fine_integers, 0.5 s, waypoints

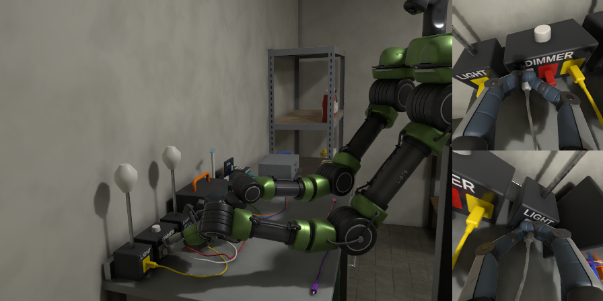R 762 115 43, 82 -35 -46, -5 -83 55, 0, tips 0 -9 142, 12 -3 141, -12 18 146. L 791 262 44, 85 -17 -49, -34 -90 -27, 0, tips 0 9 142, 12 4 140, -12 -17 147. Base. Camera 453 1222 526, 16 -97 -20, -99 -16 -4
76164,11479,4257,22868,3016,12095,0,0,-932,14241,1151,-306,14057,-1152,1780,14621,79133,26185,4423,-25821,6744,-15493,0,0,946,14222,1151,396,13962,-1152,-1668,14714,0,0,0

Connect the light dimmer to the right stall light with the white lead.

75091,11410,5041,22853,2997,12078,1204,0,-1448,14532,1151,1525,14609,-1151,1461,14621,75940,26984,6859,-25800,6696,-15485,604,0,1146,14322,1151,-698,14259,-1151,-1469,14714,-59,-5,2
